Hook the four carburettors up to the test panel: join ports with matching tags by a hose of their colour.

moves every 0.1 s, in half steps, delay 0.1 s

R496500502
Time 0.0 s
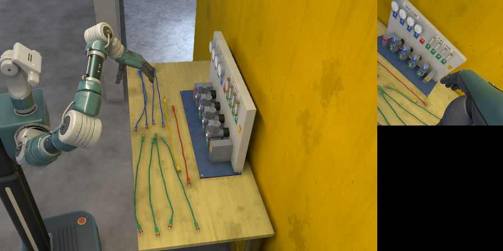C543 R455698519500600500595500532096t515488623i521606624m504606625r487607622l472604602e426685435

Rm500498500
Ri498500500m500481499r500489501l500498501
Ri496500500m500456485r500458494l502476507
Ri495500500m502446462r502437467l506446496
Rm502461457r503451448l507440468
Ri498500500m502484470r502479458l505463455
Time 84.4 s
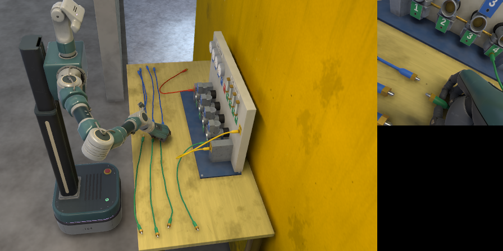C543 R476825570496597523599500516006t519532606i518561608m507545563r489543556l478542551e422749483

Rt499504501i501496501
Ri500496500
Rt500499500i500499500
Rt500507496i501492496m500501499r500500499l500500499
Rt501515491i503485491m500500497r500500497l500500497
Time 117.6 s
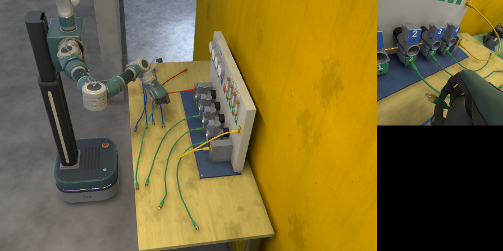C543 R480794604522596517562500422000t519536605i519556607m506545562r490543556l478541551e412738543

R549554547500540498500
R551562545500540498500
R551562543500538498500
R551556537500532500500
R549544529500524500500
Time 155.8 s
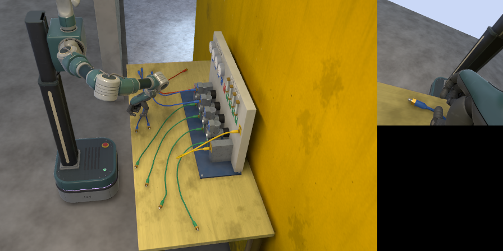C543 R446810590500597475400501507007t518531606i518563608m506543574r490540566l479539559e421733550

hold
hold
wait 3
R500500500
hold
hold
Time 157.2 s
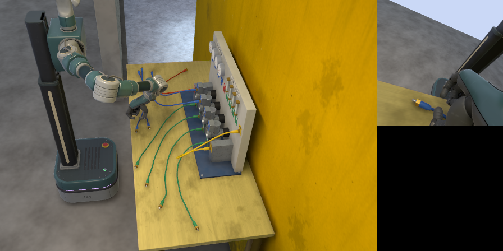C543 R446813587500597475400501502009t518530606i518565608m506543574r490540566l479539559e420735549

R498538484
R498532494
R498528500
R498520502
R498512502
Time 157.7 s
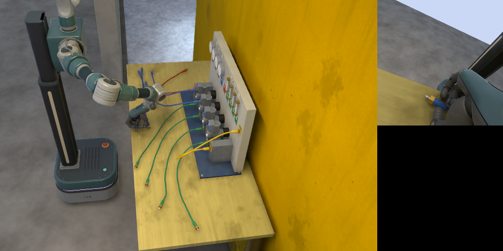C543 R446823583501597475400501497009t518530606i518565608m506543574r490540566l479539559e420739549

hold
hold
Rt500503500i500497500
Rt499505500i500495500
hold
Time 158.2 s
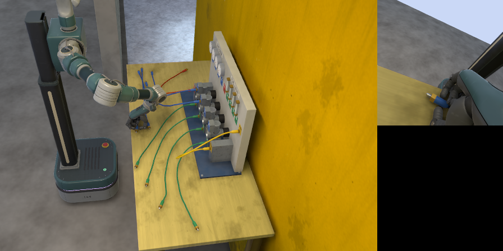C543 R446825583502597476400501497007t518531606i518563608m506543574r490540566l479539559e421739550

Rt500503500i501495500
Ri500495500
Rt501500499i501497498
R498500500t501509494i502490493m500500497r500500498l500500498
Rt502517489i504484488r500500497l501500497
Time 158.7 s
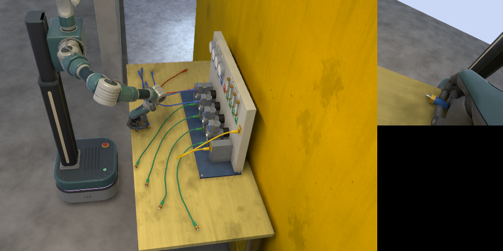C543 R446825583502597476400501497002t518533606i518558607m507543574r490540566l479539559e421739549

Rt503519488i504483489m500500497r500500497
Rt502518490i503484491m500500497r500500497l501501497
Rt501513494i502488495m500500497r500500497
Rt501509497i502491497m500500497r500500497l500500498
Rt502507497i500492497m500500497r500500497l500500498
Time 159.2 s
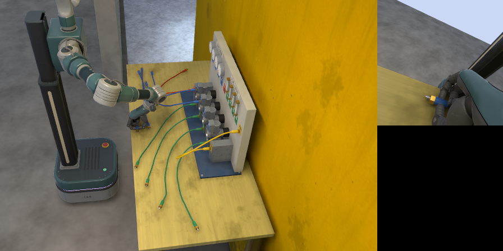C543 R446825582502597476400501497000t517536605i521557607m507543569r490540561l479540555e421739549

Rt502508496m500500497l500500498
Ri500491495m500500497r500501497l500501498
hold
R498500502m500501498l500501499
R498498502
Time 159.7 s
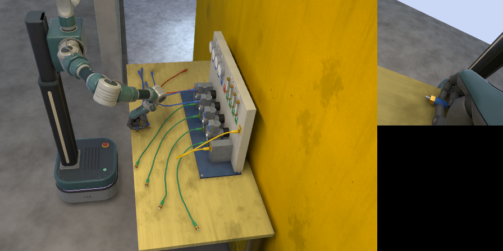C543 R446825582502597476400501497000t517535606i519557607m507544564r490541557l478541552e421739549

R498492502r500501499l500501499
R498484502
R498470502500498500500
R500458500m500501499r499501499
R508452500500492500500
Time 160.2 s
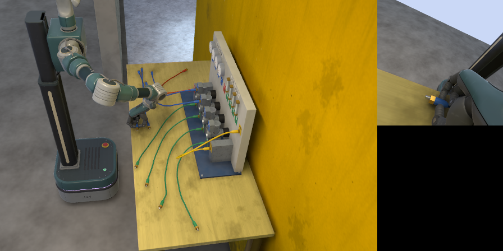C543 R446820583502597476400501496001t517535606i519557607m507545563r490542556l478542551e420738549

R516452498498486500500
R528460497498476500500
R540468495498466500500e520482518
R548476493498460500500e524482522
R552478493498456500500e522482522
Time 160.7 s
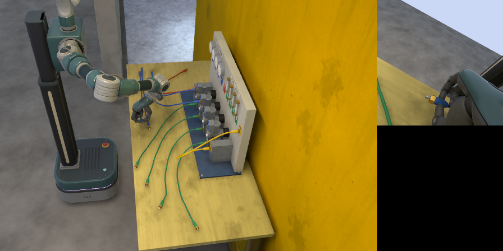C543 R454810581507597476403500475001t517535606i519557607m507545562r490543556l478542551e421734550

R552480491498456498500e518484520
R552478491498456498500
R552478491498456498500
R552480493498456498500
R552480491498454498500
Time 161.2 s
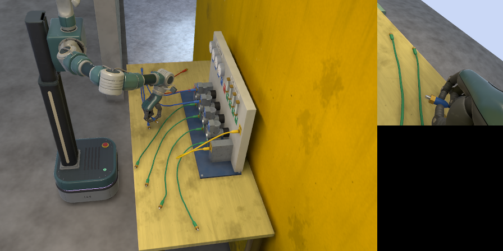C543 R469804578517596479422500438001t517535606i519557607m507545562r490543556l478542551e425730555

R552480491498454498500t503510495
R552478491498456498500t503509496i501492496r500501500
R554478491498456496500t502511494i501490494
R554480491498456496500t502513493i502488493
R552480491500456498500t502511494i502490494
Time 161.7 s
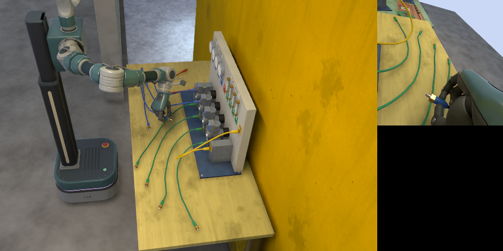C543 R484799576526596487454500411001t518535606i518557607m507545562r490543556l478542551e425727556

R552478491500456498500t502513493i503488493
R552478491500454496500t502515492i503486492
R552478491498454496500t502517490i504485490e486510484
R554478489498456498500t502519489i504483489e486520482
R554482493500462498500t502520488i504482488e494520490
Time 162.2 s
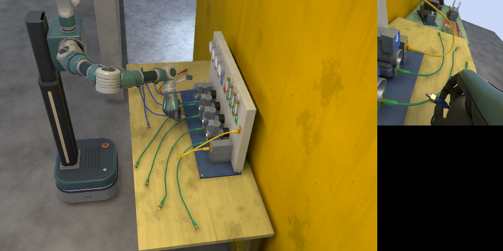C543 R500793573530595498495499400001t519535605i519557607m507545562r490543556l478542551e422726553

R552484495500470500500t502521488i504481488
R548488501500480502500
R542492505500488502500t502519489i504482489
R530496507500494502500t502517490i503483490
R518496504t502512493i503487493m500500499r500501499l500500499
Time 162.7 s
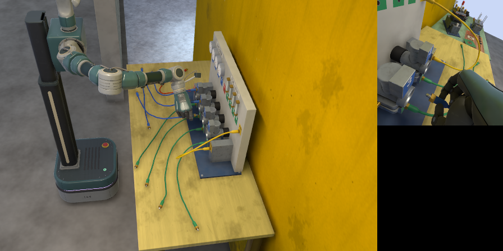C543 R513791573528596504516500401000t518536605i519557607m507545562r490543556l478542551e424728554

Rt501509496i502490495
hold
Rl501500501
R498498502
hold
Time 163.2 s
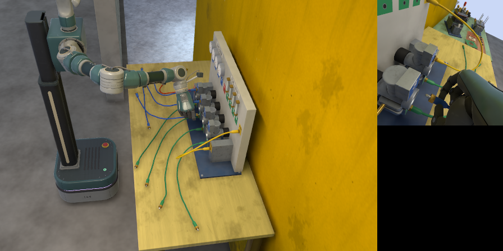C543 R515790573528596504516500401001t518535606i519557608m507545562r490544555l478542550e425728556

R504496502498500506500
R510494504498500514500
R516494506496500518500
R520494506496500516500m500500501r500499500
R520494506498500510500
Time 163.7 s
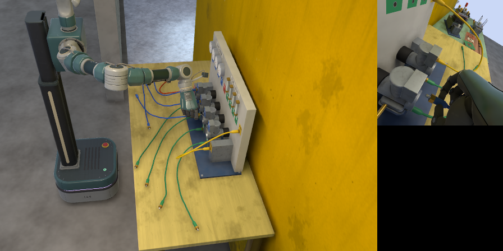C543 R518790573518598502516499401001t518535606i519557608m507545562r490544555l478542551e429727560

R516496504
R512498504
R512498506
R512498508500502500500t502511494
R510498510t503513493i502487493
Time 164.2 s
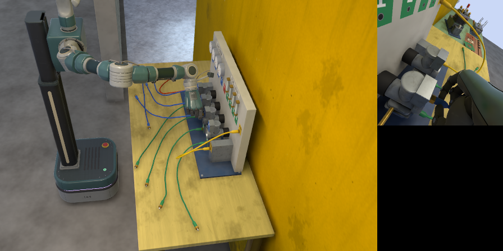C543 R521790574515599502515499401001t517535606i519557608m507545562r490543556l478542551e434727565

Rt503515491i502485491
Rt504517490i504484490
Rt504519489i504482488
Rt504520487i504480486
R504496504
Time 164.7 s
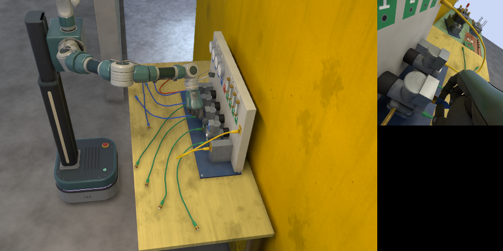C543 R522790575515599502515499401000t517536605i518557608m507545562r490543556l478542551e435728567

R510496508500502500500t504520488
R516496512500504498500i504480486
R516498512
R508496510
hold
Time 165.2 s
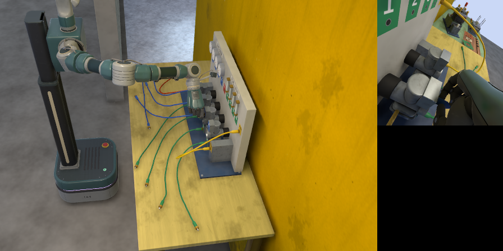C543 R524790575515599501512499401000t515537605i518557608m507545562r490543556l478542551e437728569

hold
R508496508
R510496508500498500500
R504496504500494500500
R498496500500492500500
R496496498t507519489
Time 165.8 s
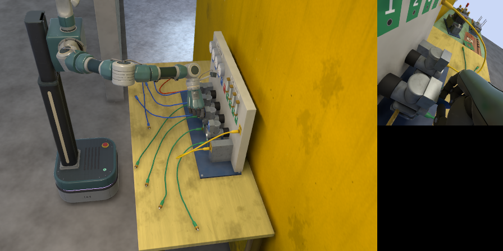C543 R524790575515599502514499401000t515537605i518557608m507545562r490543556l478542551e436728569

hold
hold
hold
R498498502 B500500500
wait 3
R498498502
hold
hold
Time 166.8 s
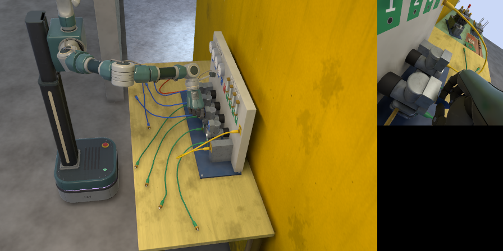C543 R523790575515599502516499401000t517536605i519557608m507545562r490543556l478542551e435728567

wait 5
Rt504516492i503483489
Rt501506497i501493496
R500496502t500499500i499500500
Rt500499500i499501500
R500498502t501499500i500501500
Rt500498500i500501499
Rt500496501i500502499
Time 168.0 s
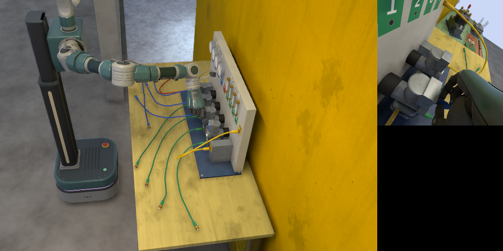C543 R524789575515599502516499401003t517534605i518560609m507545562r490543556l478542551e435728568

Ri500502499
Rt500499500i500503500m500500501r500499501l500500501
Ri500502500m500499505r500498504l500498504
Rt501501500m500499506l500499503
Rt501500500m500500506r500499506l501498505
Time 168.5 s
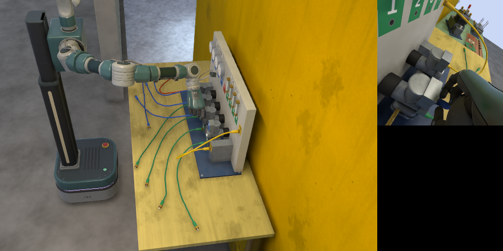C543 R524790575515599502516499401007t517531606i518563608m507545566r490542558l478541553e436728568

Rm500500506r500499505l500500503
Rm500499505r500500504l500500503
Rr500500502l500500502
Rr500500502
Rm500500501l501500501
Rl501500501
R496494502
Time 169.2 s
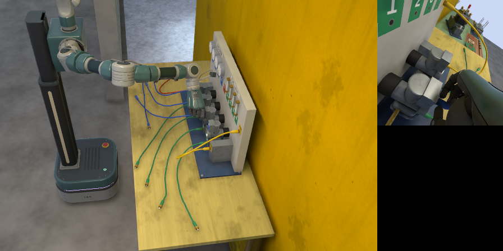C543 R524790575515599502516499401007t518531606i518563608m507543574r490541565l478540558e436728568

R494488502l500499501
R486478500
R476468498
R460464499500504500500
R446466501500508500500
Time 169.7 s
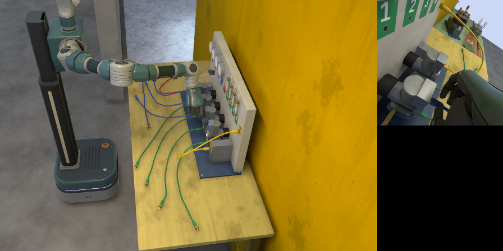C543 R521786575515599502516499401007t518531606i518563608m507544574r490541566l478539560e433726565

R436474507500518498500
R430484515500528498500
R428496525500536498500
R429508531500542498500
R429518533498546498500
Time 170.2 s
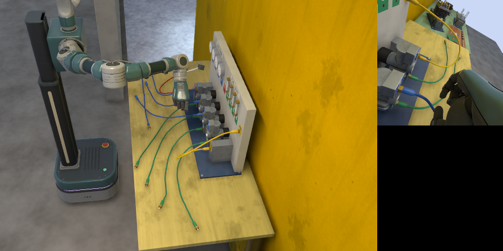C543 R505780577517599499496500400007t518531606i518563608m507544574r490541566l478539560e427723559

R427528533498548498500
R427536533500550498500e510502510
R427540531500552498500e512498514
R429542533498554498500e512506512
R429546531498554500500e512518508
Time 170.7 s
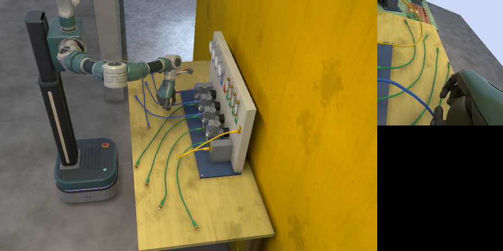C543 R486788585518598490453500412007t518531606i518563608m507544574r490541566l478539560e429724560

R431548531500552500500
R435548529500550498500
R435548529498548498500
R438544527498548500500
R446540525498542500500
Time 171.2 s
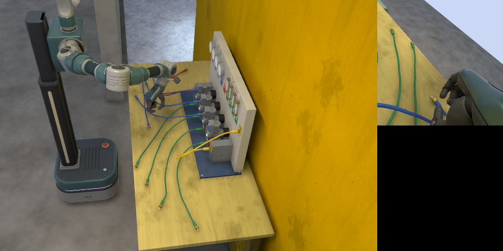C543 R468801592514597481418500443007t518531606i518563608m507544574r490541566l478539560e431730561

R454534521498536500500
R466526517498528500500
R476516512500518500500
R488506506
R496500502500502500500
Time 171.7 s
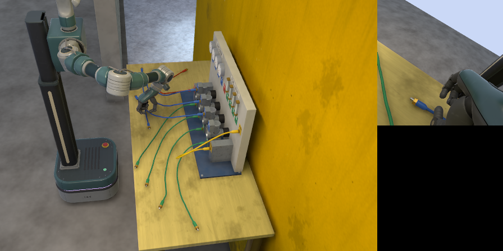C543 R458809597508597476405500470007t518531606i518563608m507544574r490541566l478539560e431735560

hold
hold
R500508492t500497500i500502500
R502518482500502500500
R507532472
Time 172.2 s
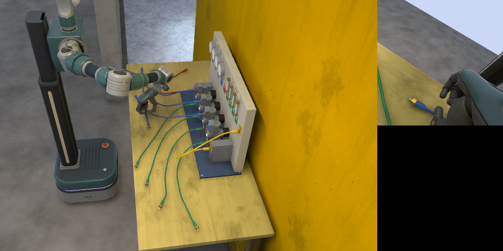C543 R458810596507597476404500471008t518531606i518564608m507544574r490541566l478539560e431735560

R509540470502502498500
R506542476502502498500e496512494
R502538486e506510506
R502530496e506510506
R500524500
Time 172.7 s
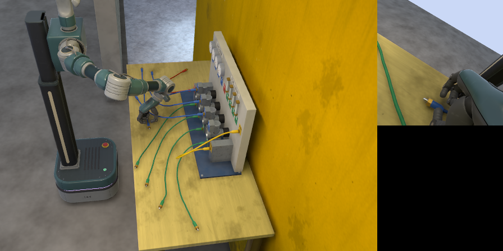C543 R460821589507597477404501473011t518529606i518565608m507544574r490541566l478539560e430739559

R498516502
R496512502
hold
hold
Rt500502500i500498500
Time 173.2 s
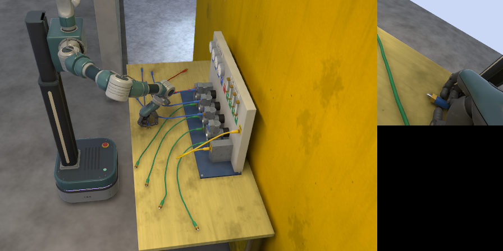C543 R460825589507597477404501473011t518529606i518565608m507544574r490541566l478539560e431741560

Rt500504500i500495500
hold
Rt499503500i500495500
Ri501495500
Rt500502500
Rt501502499i501497498
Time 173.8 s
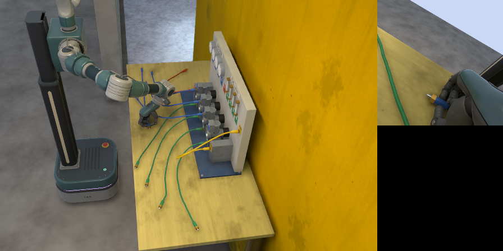C543 R460825589507597477404501473003t517533606i518559608m507544574r490541566l478539560e431741560

Rt502511495i502489494m500500497r500500498l501501498
Rt502519489i503482488r500500497
Rt502520489i503482489m500500497r500500497l501500497
Rt502515492i502486492m500500497r500500497l501500497
Rt501510495i501490495m500500497r500500497
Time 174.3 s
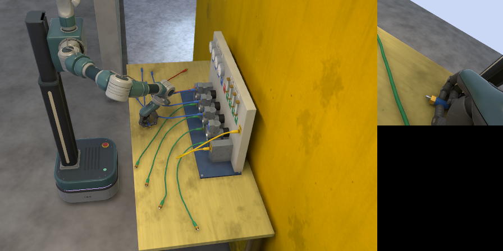C543 R460825589507597477404501473000t517535605i520556606m507544571r490541563l479540557e431741560

Rt501510496i501491496m500500497r500500497l500500498
Rm500500497r500500497l500500498
Ri502490495m500500497l500500498
Rm500500497r500501497l500501498
hold
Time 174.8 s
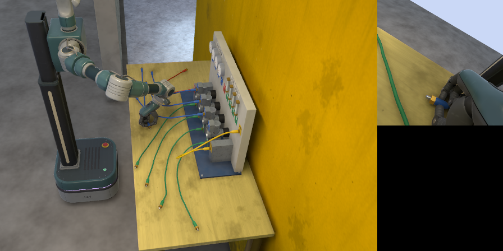C543 R460825589507597477404501473001t517534606i519556608m507544566r490540559l479540553e431741560

Rm500501498l500501499
Rr499501499l500501499
hold
R498494502
R498484502
R498470500
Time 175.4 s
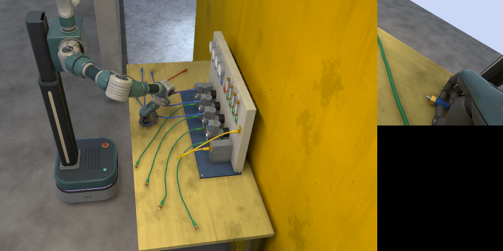C543 R460825589507597477404501473001t517534606i519556608m507545563r490542556l478541551e431740560

R500458496
R502456484498494500500
R507458468498486500500
R513470444500478498500
R521480422500470498500
